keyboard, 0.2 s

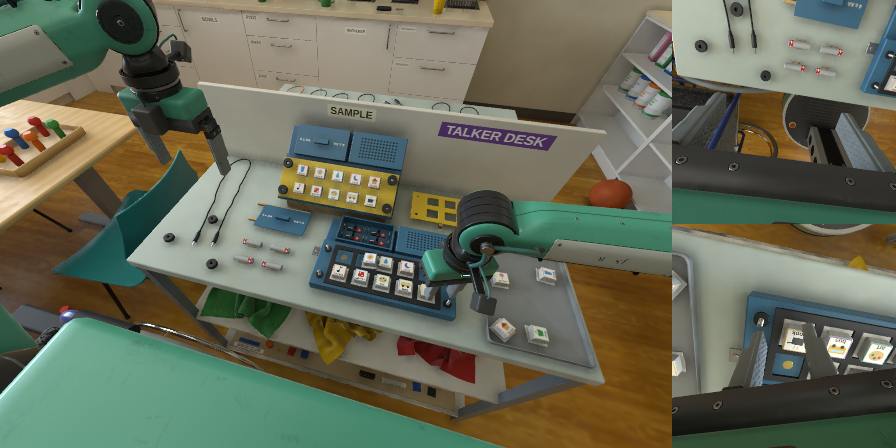R 206 497 248, 0 100 0, -99 0 -11, 36. L -250 291 393, 0 100 0, 97 0 -26, 110. Base. Camera 569, 0 76 65, 100 0 0

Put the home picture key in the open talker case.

R> d40 f2 s14 q8
